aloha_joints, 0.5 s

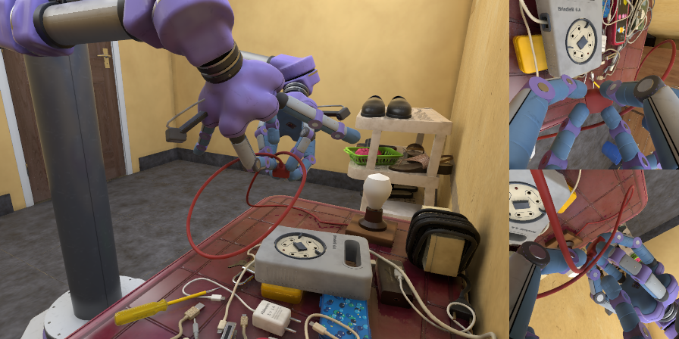R joints 22 2 70 75 -101 -64, 644 -99 766, 14 66 -74, -11 75 65, 33, tips 0 -27 178, 143 0 160, 0 26 179, -143 0 160. L joints 27 -9 51 67 -84 159, 651 -40 717, 12 -75 -65, 75 -36 55, 25, tips 0 23 180, 24 -2 180, 1 -21 179, -27 0 180. Camera 831 -609 893, -37 88 -29, 92 39 1
[0.475, -0.153, 0.886, 1.170, -1.474, 2.767, 0.13, 0.000, 0.023, 0.180, 0.024, -0.002, 0.180, 0.001, -0.021, 0.179, -0.027, 0.000, 0.180, 0.380, 0.033, 1.225, 1.308, -1.768, -1.119, 0.17, 0.000, -0.027, 0.178, 0.143, 0.000, 0.160, 0.000, 0.026, 0.179, -0.143, 0.000, 0.160]

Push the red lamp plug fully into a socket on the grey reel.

[0.474, -0.153, 0.886, 1.172, -1.474, 2.766, 0.05, 0.000, 0.009, 0.172, 0.002, 0.000, 0.168, 0.000, -0.003, 0.168, -0.004, 0.000, 0.168, 0.404, -0.012, 1.118, 1.230, -1.671, -1.205, 0.17, 0.000, -0.027, 0.178, 0.147, 0.000, 0.157, 0.000, 0.026, 0.179, -0.147, 0.000, 0.157]
